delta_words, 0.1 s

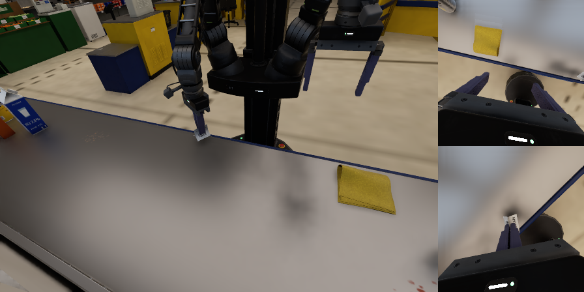R -113 454 600, 0 100 -1, -53 1 85, 2. L 263 261 479, 0 100 0, -92 0 40, 110. Camera 1329, -7 67 74, 100 10 0

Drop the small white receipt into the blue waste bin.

R right 5 down 3 away 50 tipaway 1 ccw 14 open 4 L right 0 tipaway 0
